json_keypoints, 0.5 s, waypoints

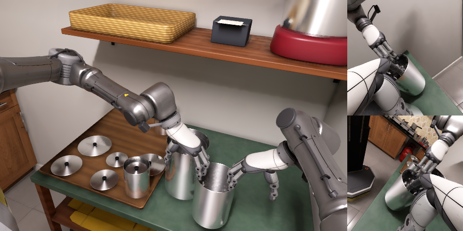R 653 -146 196, 2 -4 -100, -43 90 -5, 95, tips 10 -3 134, 25 109 135, 6 106 135, -11 108 131. L 562 42 198, -2 5 -100, -43 90 5, 95, tips 10 4 134, 25 -109 135, 6 -106 136, -11 -108 131. Base. Camera 153 -344 733, 58 62 -52, 75 -66 5
{"right": {"points": [650.5, -140.9, 316.3, 678.1, -197.9, 199.3, 628.2, -94.5, 193.6], "thumb": [9.8, -3.5, 133.7], "index": [24.9, 109.0, 134.9], "middle": [6.4, 106.5, 135.2], "ring": [-11.0, 108.3, 131.0]}, "left": {"points": [565.2, 36.2, 317.7, 537.7, 93.7, 201.0, 586.9, -9.8, 194.8], "thumb": [9.7, 3.6, 133.9], "index": [24.8, -108.7, 135.1], "middle": [6.3, -106.1, 135.8], "ring": [-11.0, -108.0, 131.0]}, "base": [0.0, 0.0, 0.000]}

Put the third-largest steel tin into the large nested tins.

{"right": {"points": [652.7, -137.2, 492.6, 676.7, -187.3, 375.2, 633.8, -97.9, 370.3], "thumb": [9.4, -3.7, 134.1], "index": [25.1, 96.1, 136.6], "middle": [7.3, 103.6, 136.0], "ring": [-12.3, 99.9, 132.2]}, "left": {"points": [566.0, 42.7, 493.4, 541.7, 92.8, 376.2, 584.7, 4.3, 370.9], "thumb": [10.2, 3.6, 134.0], "index": [25.1, -96.1, 136.5], "middle": [6.0, -104.0, 134.9], "ring": [-12.0, -100.6, 132.2]}, "base": [0.0, 0.1, 0.000]}
